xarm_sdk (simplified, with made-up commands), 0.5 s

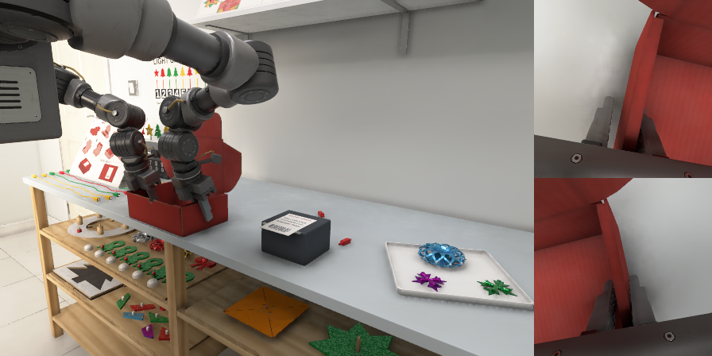R 524 -93 839, 37 -3 -93, -12 -99 -1, 17. L 553 146 822, 34 -1 -94, -12 -99 -3, 24. Base. Camera -158 -707 1149, 83 51 -22, 52 -85 1
right.set_servo_cartesian([523.7, -93.3, 838.7, -179.2, -21.7, -7.4])
right.set_gripper_position(129)
left.set_servo_cartesian([553.0, 145.6, 822.2, -177.9, -20.0, -7.5])
left.set_gripper_position(185)
base.move(0.0, 0.0, 0.0)

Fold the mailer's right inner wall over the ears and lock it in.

right.set_servo_cartesian([526.1, -94.0, 838.9, -180.1, -21.5, -7.0])
right.set_gripper_position(48)
left.set_servo_cartesian([554.6, 146.9, 812.9, -177.8, -21.7, -7.5])
